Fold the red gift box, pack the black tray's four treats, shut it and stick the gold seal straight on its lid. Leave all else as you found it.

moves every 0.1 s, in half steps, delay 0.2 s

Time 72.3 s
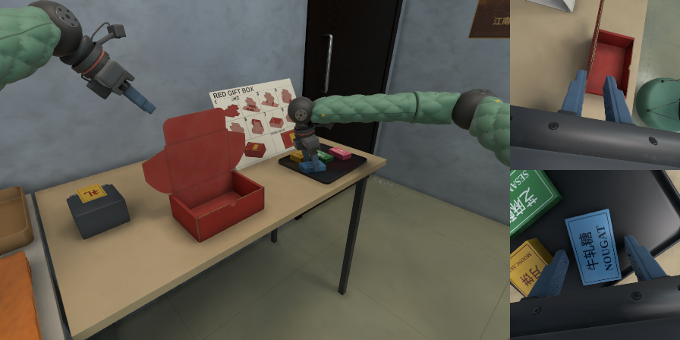C528 R552618481525597507525500403072e662558449 L440544409549576542565500424023e413528262

R498496498500500500497
hold
R501496496500500500497
hold
R500496498500500500497
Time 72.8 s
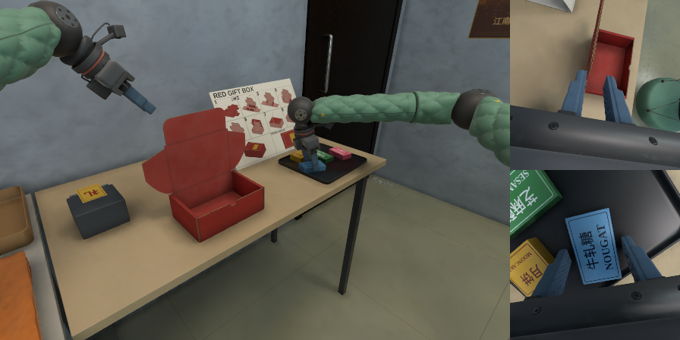C528 R552618481525597507525500403066e662558449 L440544409549576542565500424023e413528262

hold
R500496498500500500497
hold
R500496498500500500497
hold
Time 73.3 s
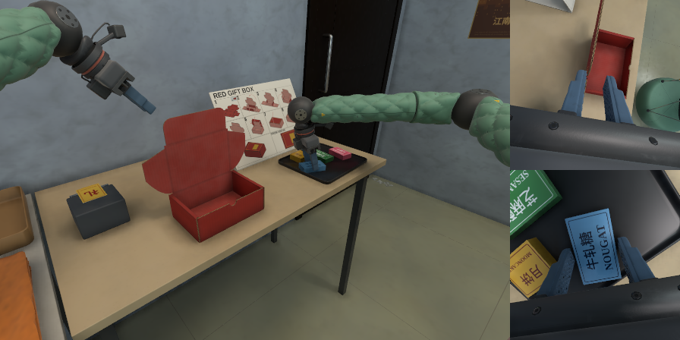C528 R552618481525597507525500403057e662558449 L440544409549576542565500424023e413528262

R500496498500500500497
hold
R501498496500500500497
hold
R500498498
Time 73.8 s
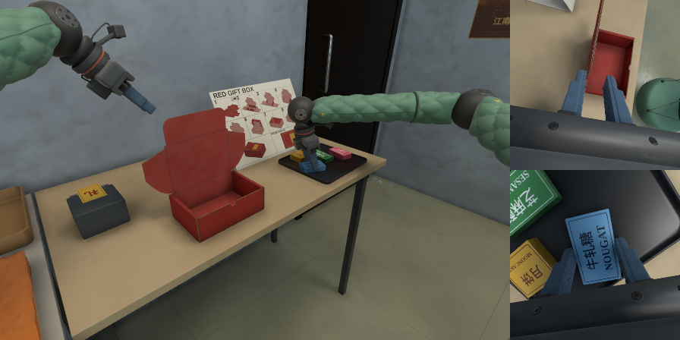C528 R552618481525597506525500403051e662558449 L440544409549576542565500424023e413528262

hold
R500498498500500500497
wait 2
R500476498e487490502
R500452498e486480501
R499432496
R497424493502498500500
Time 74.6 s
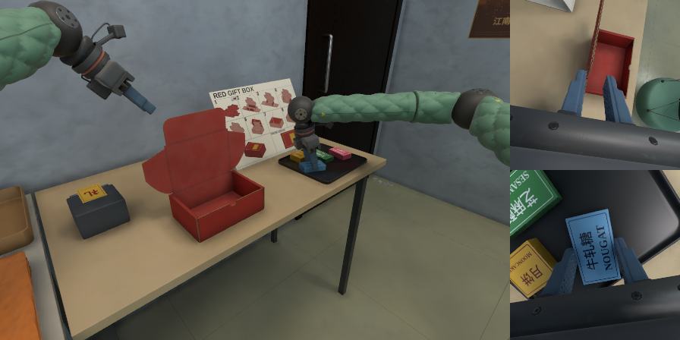C528 R552616481525597506525500403048e662557449 L440544410549576542565500424023e413528262

R490424488502490500500
R482430478500480500500
R470448466500466500500
R459460456500454500500
R453476448500448500500e460486505
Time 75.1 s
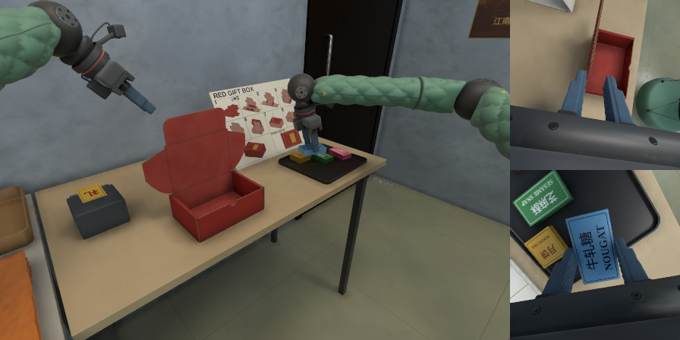C528 R550598479524597509533500406048e661550448 L440544409549576542565500424023e412528262

R451486446500448500500
R451494446500450500500
R452498444500448500500
R451496446500448500500
R449496446500450500500
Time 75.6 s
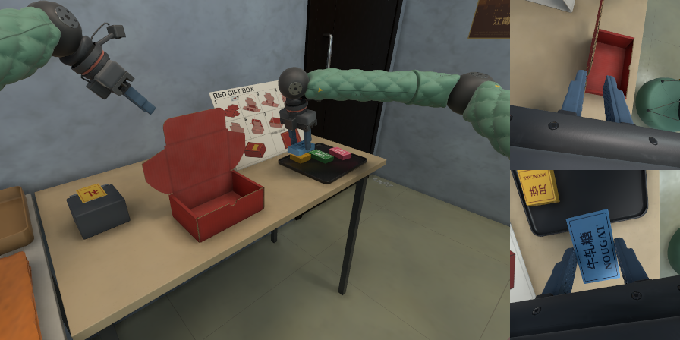C528 R538592467518597518569500427048e654546449 L440544409549576542565500424023e412528262

R449496446500450500500e457496504
R449498448500450500500e455498504
R449498448500448500500e455502504
R448500450500450500500e455506504
R446498451500450502500e451508503
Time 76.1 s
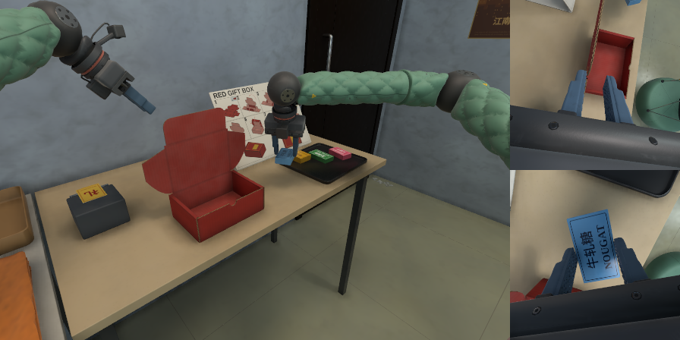C528 R522592451507597525597500474048e644545450 L440544409549576542565500424023e412528262

R446498453500448502500e455504502
R443500455500448500500
R443500457500448500500
R441502456500448500500
R443502457500450502500
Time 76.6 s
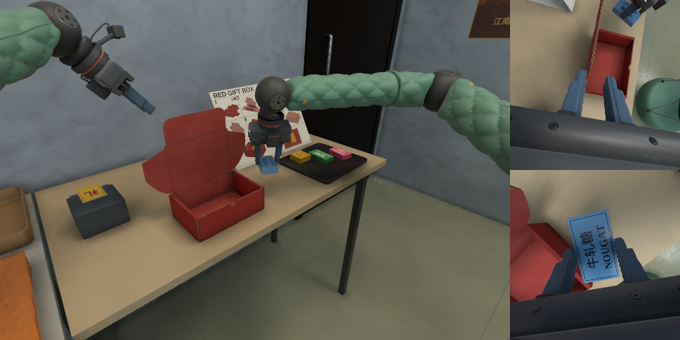C528 R507593438494597526597500523048e634544450 L440544409549576542565500424023e412528262

R441500454500454502500
R443500457500462500500
R443500457500478500500
R443500459e429500491
R443500457e427500488
